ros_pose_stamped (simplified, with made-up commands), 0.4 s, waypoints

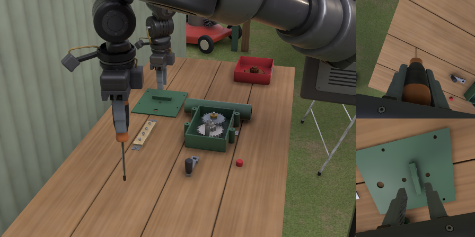R 618 -247 69, -1 1 -100, 9 -100 -1, 30. L 451 390 293, 0 0 -100, 30 -95 0, 29. Base. Camera 98 1060 721, 29 -82 -49, -94 -33 -1
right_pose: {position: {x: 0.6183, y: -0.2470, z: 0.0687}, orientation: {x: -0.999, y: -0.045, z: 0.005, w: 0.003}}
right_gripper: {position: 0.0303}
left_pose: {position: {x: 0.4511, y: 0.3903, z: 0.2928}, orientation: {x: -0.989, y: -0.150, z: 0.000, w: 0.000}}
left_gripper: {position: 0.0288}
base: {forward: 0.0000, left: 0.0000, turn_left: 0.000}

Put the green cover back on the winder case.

right_pose: {position: {x: 0.6200, y: -0.2470, z: 0.0195}, orientation: {x: -0.999, y: -0.047, z: 0.000, w: 0.002}}
left_pose: {position: {x: 0.4508, y: 0.3902, z: 0.2932}, orientation: {x: -0.989, y: -0.150, z: 0.000, w: 0.000}}
left_gripper: {position: 0.0004}
